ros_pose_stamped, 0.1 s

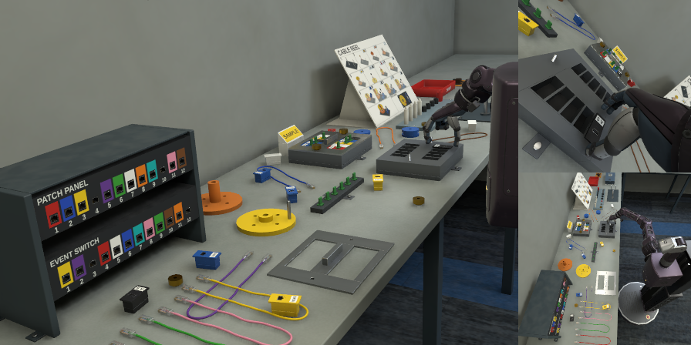R 277 -690 60, 4 -10 -99, 99 -16 6, 61, tips 12 2 104, 20 76 105, 6 76 105, -8 34 54, -18 32 49. Base. Camera 81 927 529, 40 -86 -32, -91 -40 -8
pose: {position: {x: 0.2773, y: -0.6904, z: 0.0598}, orientation: {x: 0.760, y: 0.647, z: -0.016, w: 0.052}}
gripper: {position: 0.0608}
thumb: {thumb_x: 0.0124, thumb_y: 0.0023, thumb_z: 0.1043}
index: {index_x: 0.0204, index_y: 0.0757, index_z: 0.1053}
middle: {middle_x: 0.0056, middle_y: 0.0758, middle_z: 0.1051}
ring: {ring_x: -0.0084, ring_y: 0.0336, ring_z: 0.0541}
little: {little_x: -0.0180, little_y: 0.0325, little_z: 0.0495}
base: {forward: 0.0000, left: 0.0000, turn_left: 0.000}

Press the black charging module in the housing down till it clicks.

pose: {position: {x: 0.2905, y: -0.6921, z: 0.0793}, orientation: {x: 0.758, y: 0.649, z: 0.022, w: 0.060}}
gripper: {position: 0.0606}
thumb: {thumb_x: 0.0125, thumb_y: 0.0026, thumb_z: 0.1044}
index: {index_x: 0.0204, index_y: 0.0763, index_z: 0.1052}
middle: {middle_x: 0.0056, middle_y: 0.0761, middle_z: 0.1051}
ring: {ring_x: -0.0084, ring_y: 0.0336, ring_z: 0.0558}
little: {little_x: -0.0178, little_y: 0.0325, little_z: 0.0495}
